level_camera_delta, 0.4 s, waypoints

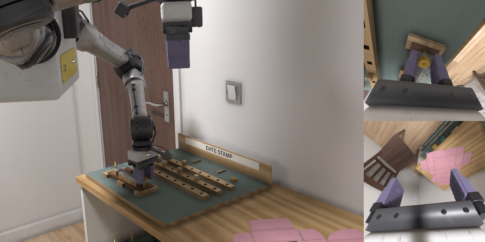R -12 112 875, 0 100 0, -5 0 100, 94. L -153 597 1490, 0 100 0, -68 0 -73, 29. Base. Camera 1513, -1 26 97, 100 4 0

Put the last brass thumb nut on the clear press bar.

L500484500499499499500 B500500500
